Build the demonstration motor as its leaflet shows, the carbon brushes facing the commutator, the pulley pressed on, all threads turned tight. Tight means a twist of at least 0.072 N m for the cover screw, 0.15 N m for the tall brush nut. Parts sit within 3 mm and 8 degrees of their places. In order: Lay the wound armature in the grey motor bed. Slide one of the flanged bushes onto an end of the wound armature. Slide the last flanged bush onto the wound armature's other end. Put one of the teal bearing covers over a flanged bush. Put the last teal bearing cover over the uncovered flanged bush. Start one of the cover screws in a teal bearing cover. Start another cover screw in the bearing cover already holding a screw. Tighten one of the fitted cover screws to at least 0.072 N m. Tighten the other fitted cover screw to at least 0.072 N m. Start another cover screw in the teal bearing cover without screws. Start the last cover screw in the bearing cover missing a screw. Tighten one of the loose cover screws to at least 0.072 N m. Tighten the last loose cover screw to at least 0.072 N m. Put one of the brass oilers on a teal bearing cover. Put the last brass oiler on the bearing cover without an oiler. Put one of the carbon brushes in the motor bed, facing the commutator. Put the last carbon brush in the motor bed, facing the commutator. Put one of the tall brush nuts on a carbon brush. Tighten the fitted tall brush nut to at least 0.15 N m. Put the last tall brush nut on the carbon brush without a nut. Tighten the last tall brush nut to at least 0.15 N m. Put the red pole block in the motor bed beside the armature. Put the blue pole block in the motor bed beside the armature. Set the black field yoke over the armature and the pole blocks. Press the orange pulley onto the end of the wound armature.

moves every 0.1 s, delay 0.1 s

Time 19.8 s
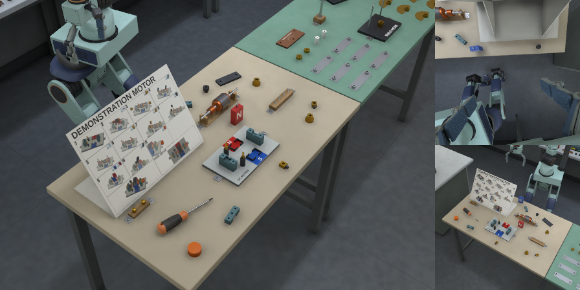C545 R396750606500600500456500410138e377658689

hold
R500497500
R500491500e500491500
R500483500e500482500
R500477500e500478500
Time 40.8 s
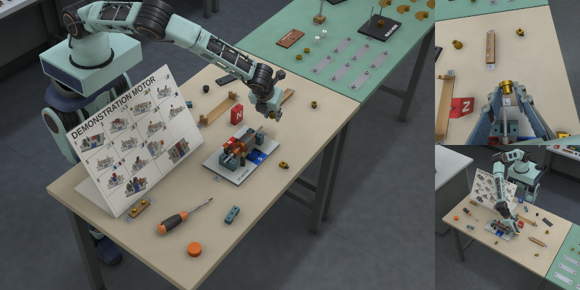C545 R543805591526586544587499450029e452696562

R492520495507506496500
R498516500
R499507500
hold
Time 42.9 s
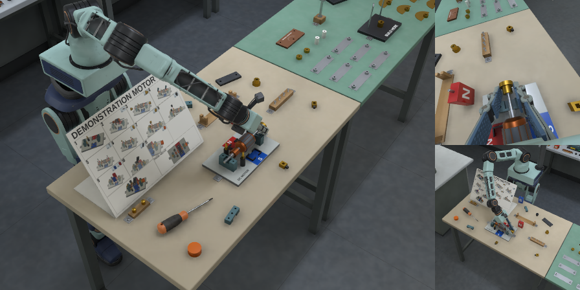C545 R533812583539577551579501438029e437704547

hold
R500500500500500500510
hold
hold
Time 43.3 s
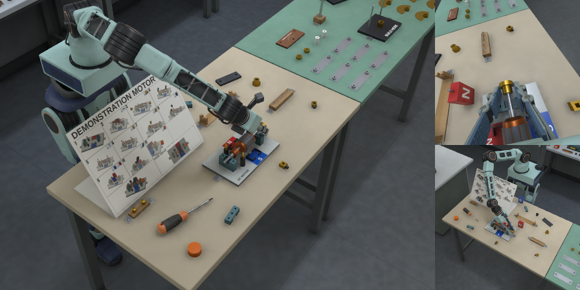C545 R533812583539577551578501438037e437704547

hold
R503500503
R507500509
R509500513
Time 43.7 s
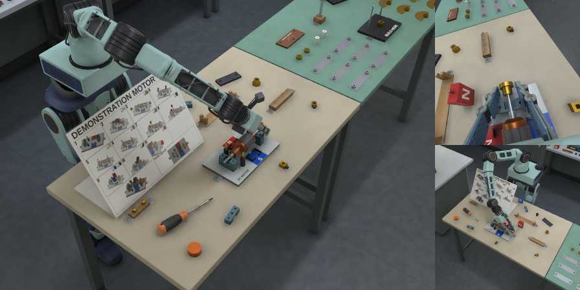C545 R534812584539577551578501438039e438704548

R509500513
R507500509
R504500504
hold
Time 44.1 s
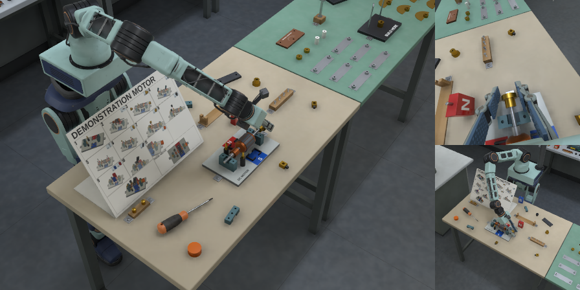C545 R537812588539577551579501438039e441704550

hold
R500500500500500500488
hold
R500499499
R498499498
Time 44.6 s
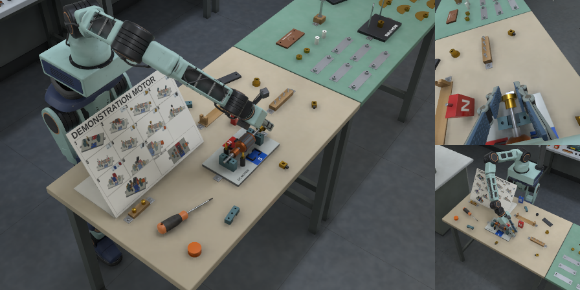C545 R538812589539577551578501438029e441704550

R497499497
R497499496
R497499496
R497499496
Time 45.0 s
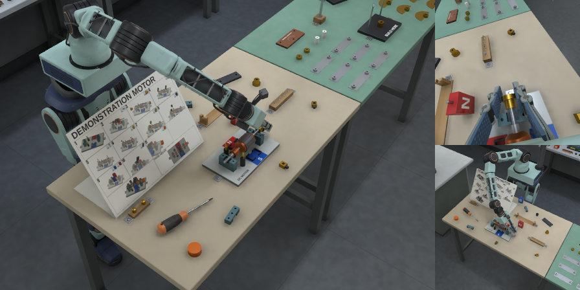C545 R536812587539577551578501438029e440704549

R497499496
R496499496
R496499496
R497499496
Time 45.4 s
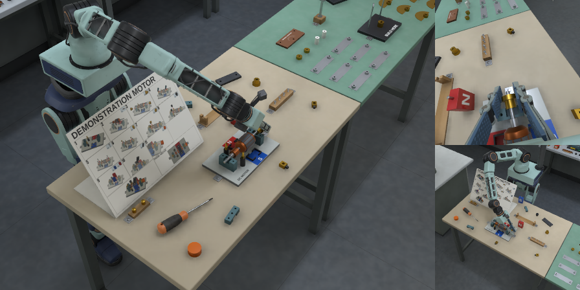C545 R535812586539577551578501438029e439703549

R497499497
R497500496
R496500495
R497500496
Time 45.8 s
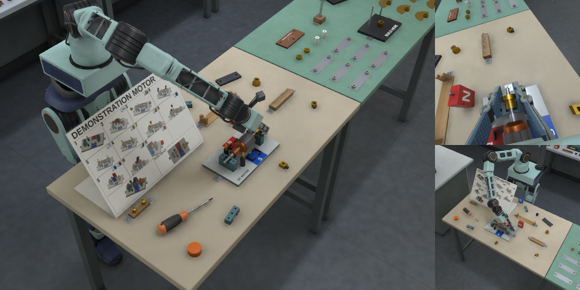C545 R534812584539577551579501438029e437703548

R497500496
hold
hold
R500500500500500500500
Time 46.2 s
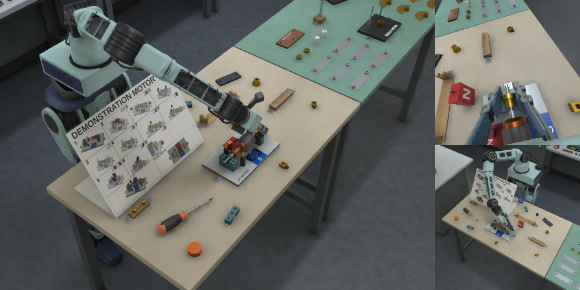C545 R533812583539576551579501438029e437704547

hold
hold
hold
R500499499500500500513
hold
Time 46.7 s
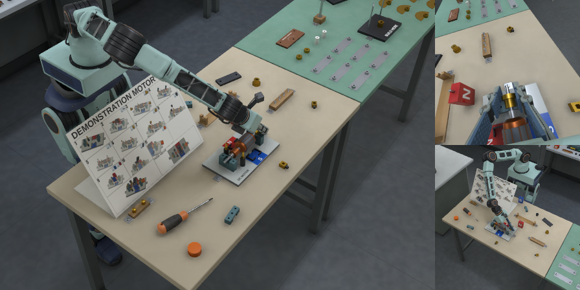C545 R533812583539576551579501438029e437704547

hold
hold
hold
R499491500499500500500
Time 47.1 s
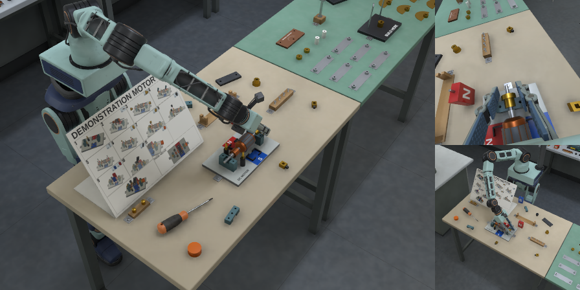C545 R533811583539576551579501438042e437704547

R498480499499499501500
R498473510494495504500
R499474527488491509500
R500485543481486513500
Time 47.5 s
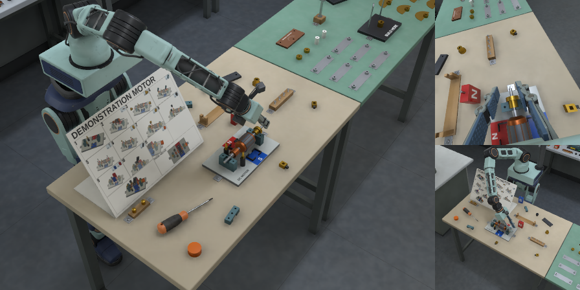C545 R532803586534581548581500442042e437696551

R500498549476483514500
R501503549473482513500
R500503545471482512500
R500503543470481510500
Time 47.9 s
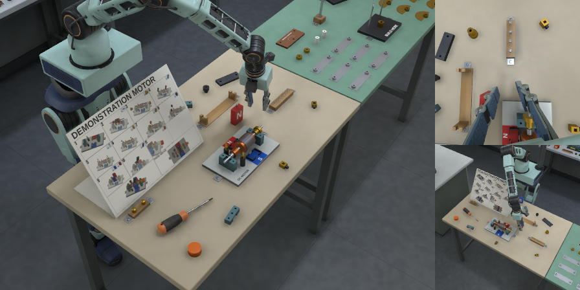C545 R532802606508598521593500464042e456680580

R501503542470481508500
R501503540469482505500
R500502539469482503500
R501503541469481501500
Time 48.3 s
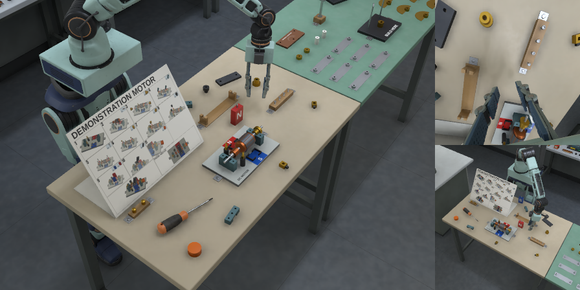C545 R532803623497597477600500490042e468680615

R502503542469481499500
R502503544469482497500
R502503547469481495500
R502504549471482493500
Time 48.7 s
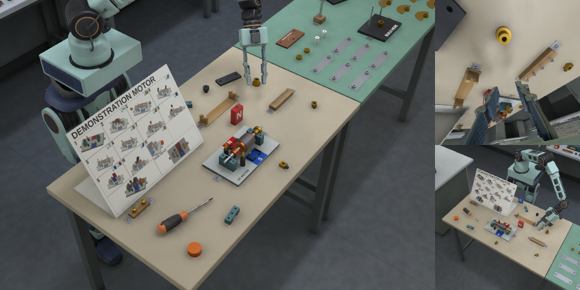C545 R533804641511577437598501518042e469690649

R502505549475484492500
R501511537482488493500
R501517523488492495500
R501514509494496497500
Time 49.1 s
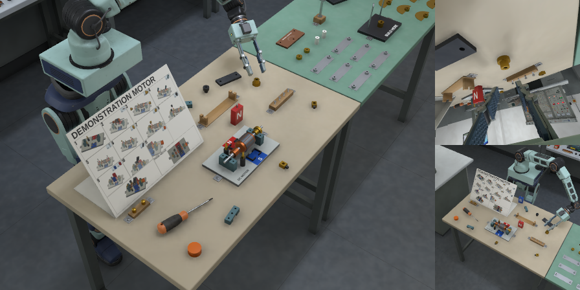C545 R534808660533550420592500538042e462712677

R500508503498498499500
hold
hold
hold
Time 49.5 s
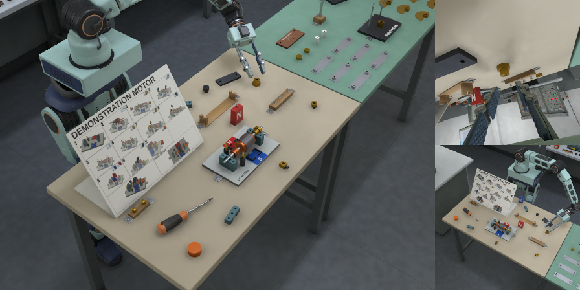C545 R534810661535548420592500540042e461715678

R501508501500500500504
R501516503
R501521503
R501520501
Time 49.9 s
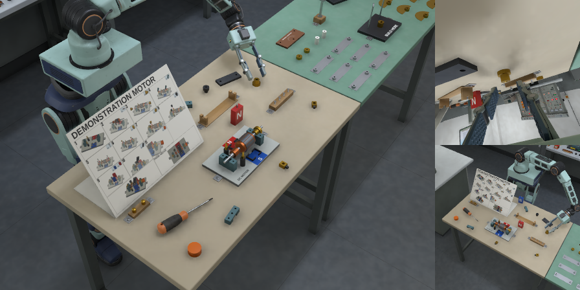C545 R534815662535548420592500540046e462718678

R500516500
R500511500
R500505500
hold
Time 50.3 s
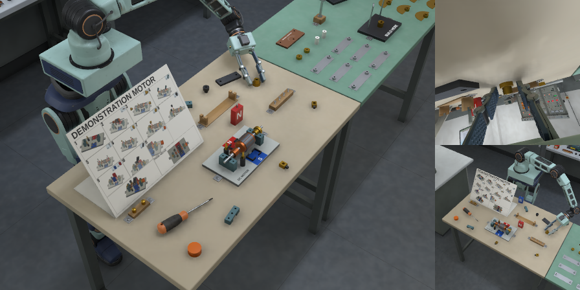C545 R535821662535548419592500540046e462725679

hold
R500500500500500500460
R500500500500500500460
R500500500500500500460
R500500500500500500465
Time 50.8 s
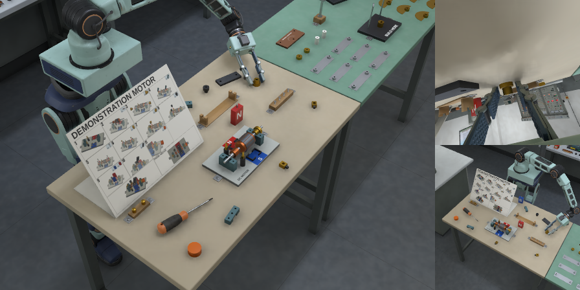C545 R535821662535548420592500540035e462725679

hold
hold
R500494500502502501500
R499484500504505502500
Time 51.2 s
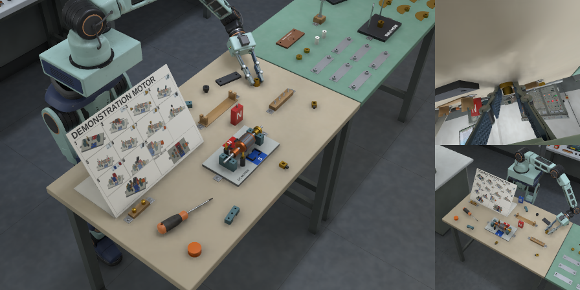C545 R535821662535548420592500540029e462725679

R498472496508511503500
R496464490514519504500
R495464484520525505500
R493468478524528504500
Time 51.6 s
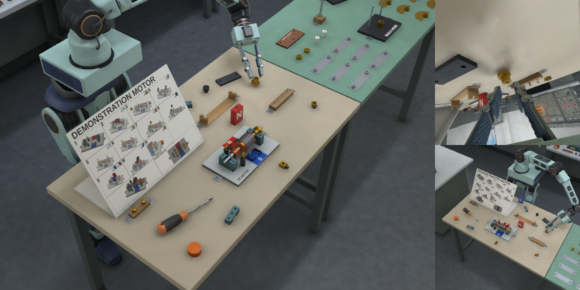C545 R534810660520560422597500524030e465714672

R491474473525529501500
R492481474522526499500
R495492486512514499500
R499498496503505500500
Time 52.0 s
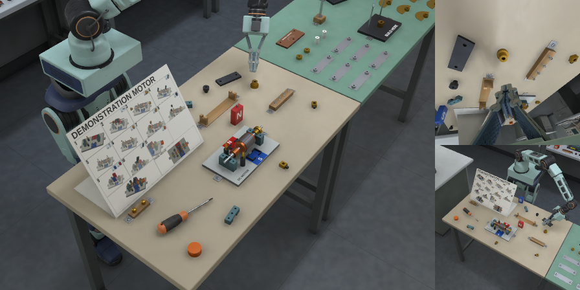C545 R530798649491583446599500484000e471695651

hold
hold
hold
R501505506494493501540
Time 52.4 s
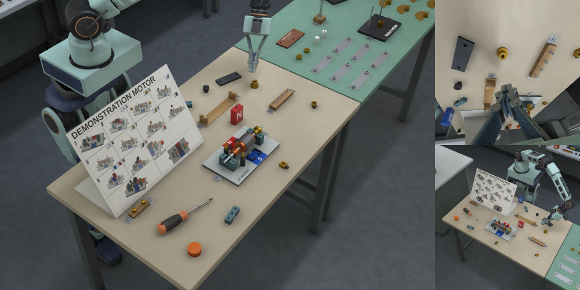C545 R530798648489585448598500480000e471694649

R502511511488485501540
R502514514483479501540
R502512512480476500539
R502512512479476498500
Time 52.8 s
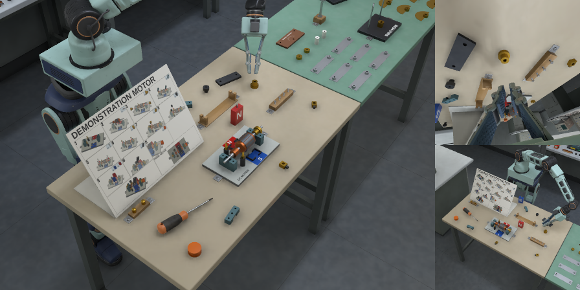C545 R531802652499576435600500499020e469700658

R503513512480476496500
R503514510484479495500
R502514507488484495500
R501510503494492497500
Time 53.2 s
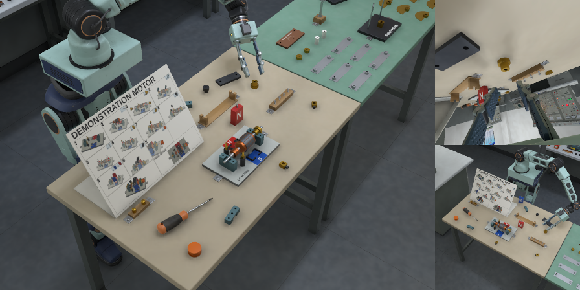C545 R532807657528554420594501533046e463709674

R500505501
hold
hold
hold
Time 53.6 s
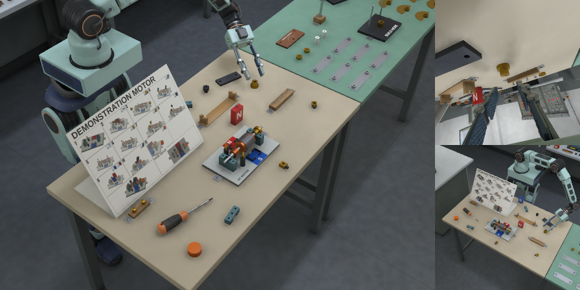C545 R532810658535549420592500540046e461711677

R500508502
R501516503
R501520502
R500520501
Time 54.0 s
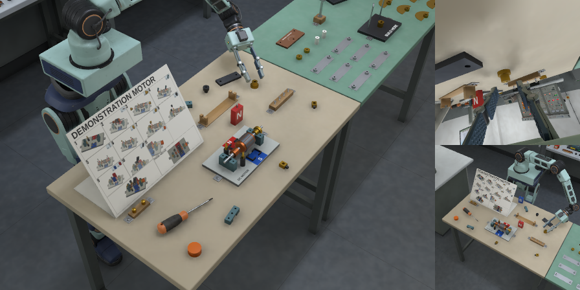C545 R532815658534549420592500539046e462715678

R500516500
R500511500500499500500
R500506500
hold
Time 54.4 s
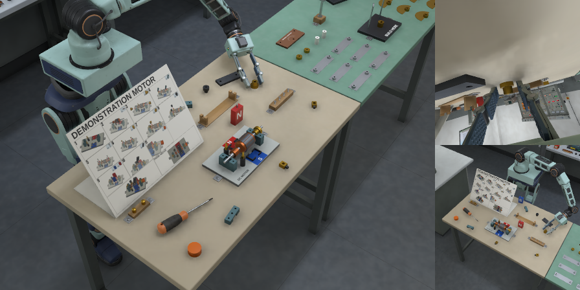C545 R532821658535548420592500540046e462722678

R500500501500500500500
hold
hold
R500500500500500500460
R500500500500500500460
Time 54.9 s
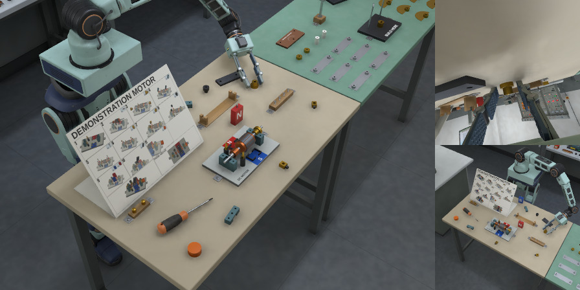C545 R532821659535548420592500540046e462722679

R500500500500500500460
R500500499500500500462
hold
hold
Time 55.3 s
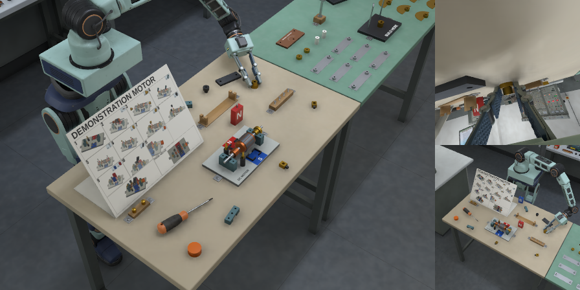C545 R532821659535548420592500540030e462722679

R500498500501501501500
R500488500503504501500
R500476498506509502500
R497466492513517504500
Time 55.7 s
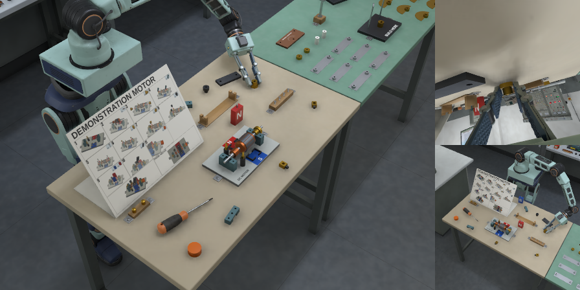C545 R532819659533550420593500538029e463719677

R495461485520525505500
R493463478524529504500
R492470473526531502500
R491477470526532498500
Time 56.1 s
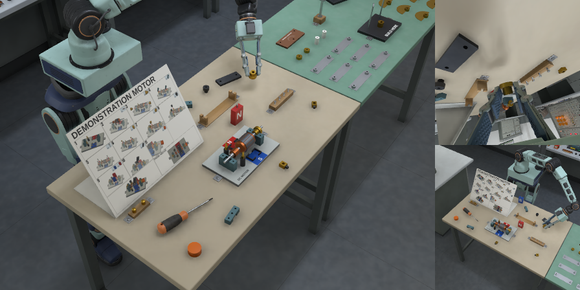C545 R530804653504572430600500506029e468702662

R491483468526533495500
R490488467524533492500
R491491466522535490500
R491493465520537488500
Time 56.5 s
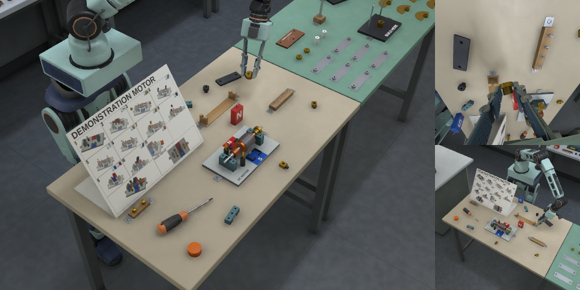C545 R526796639485593466591499458029e468683635

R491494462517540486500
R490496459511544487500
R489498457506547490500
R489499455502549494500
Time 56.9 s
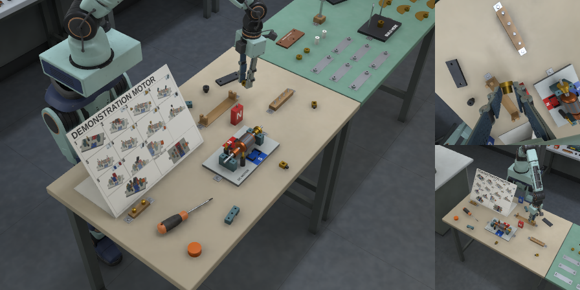C545 R522793623495600497549500413029e458668615

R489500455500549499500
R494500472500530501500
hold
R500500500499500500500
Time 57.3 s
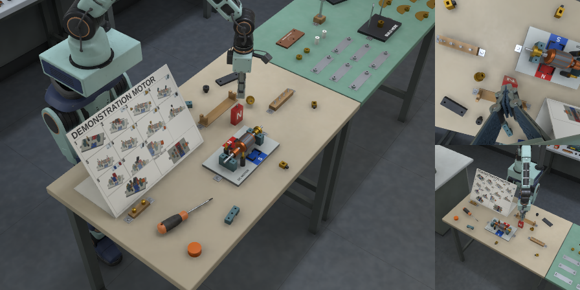C545 R518793606499600501488501401000e454664611

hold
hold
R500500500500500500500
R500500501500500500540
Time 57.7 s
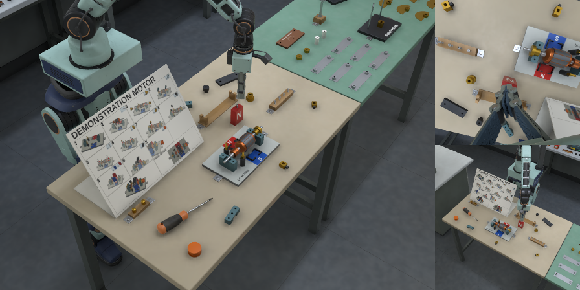C545 R518793606499600501487500401000e454664611

R502503508500492504540
R504506517500483510540
R505509523499475515538
R505509525497468519500
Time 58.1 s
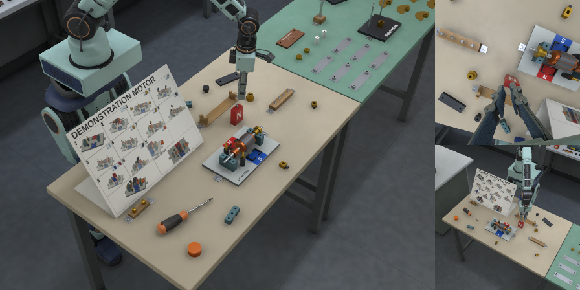C545 R518794609492600500499500400021e457668612

R505509523495465520500
R505508521493465518500
R504508519490465517500
R504507519487465516500
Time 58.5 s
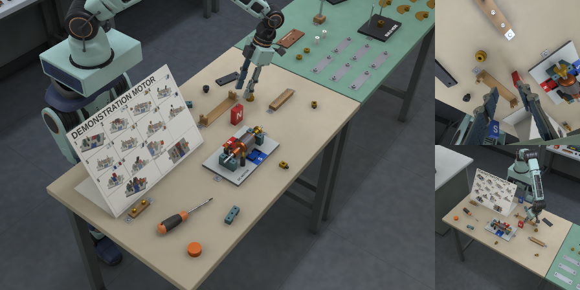C545 R521798619468593483549501413046e471685621

R505507518484465513500
R506507518483464511500
R506507518482464509500
R507507519480465507500
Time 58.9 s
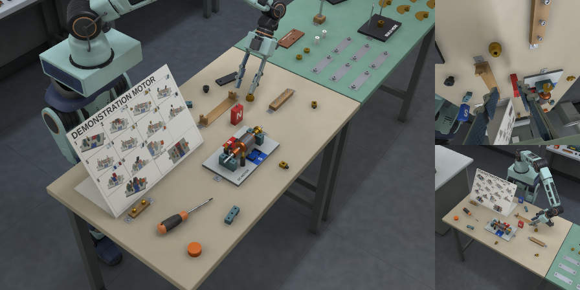C545 R523801627468578446587501450046e475700641

R507508520480465504500
R507510522480465501500
R506514517483470499500
R505518511487477498500
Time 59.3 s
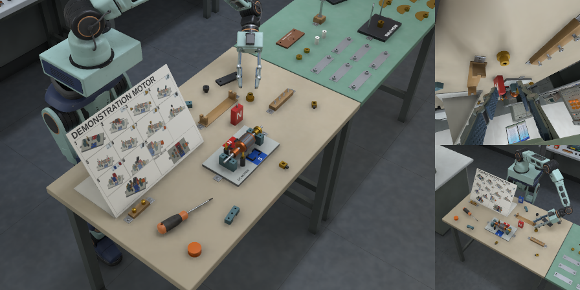C545 R526805636501555416600500502046e470707662

R503514505493487499500
R500507502
R500503500500499499500
hold
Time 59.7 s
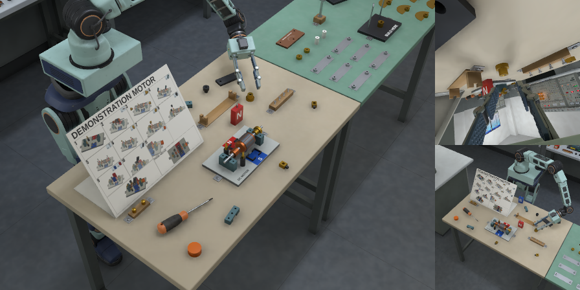C545 R528810639521544413597501523046e466712671

R500500500500500500500
hold
hold
R500506500
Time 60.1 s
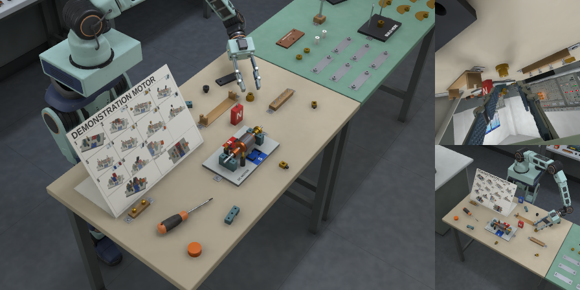C545 R528810639521544413597500524046e466712671

R500514500
R500519500
R500520500
R500517500
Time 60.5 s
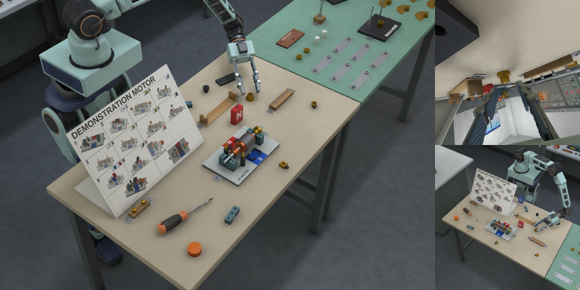C545 R528816639521544413597500523046e467717671

R500513500
R500506500
hold
R500500500
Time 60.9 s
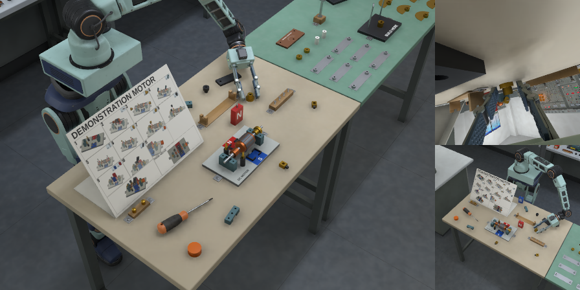C545 R528821639521543412597500523046e467722672

hold
R500500500500500500460
R500500500500500500460
R500500500500500500460
R500500500500500500463
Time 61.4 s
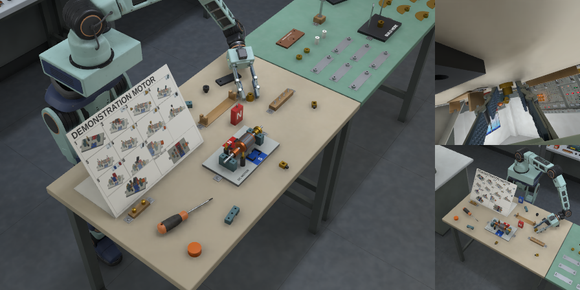C545 R528821639521544413597500524037e467722672

hold
hold
hold
R500491499503503501500
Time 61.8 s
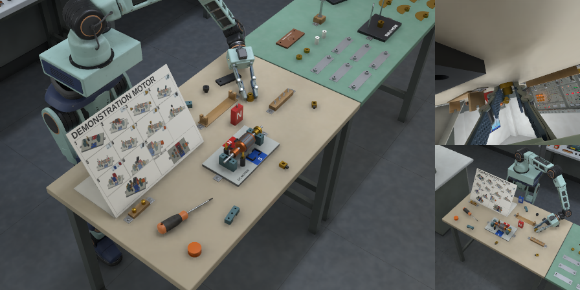C545 R528821639521544413597500524030e467722672

R499479499506507501500
R498467497512515502500
R497460494519523502500
R496460490525527500500
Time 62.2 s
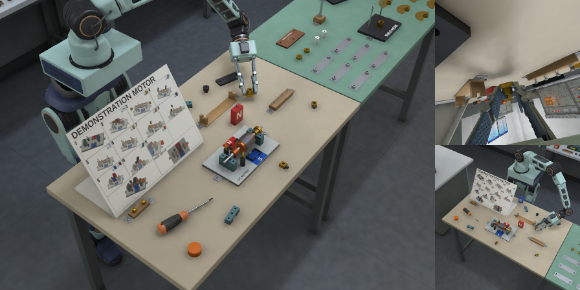C545 R527813639511552415599500512030e469712667

R495464486526528498500
R494468484526529495500
R494472481525530493500
R494475478524531490500
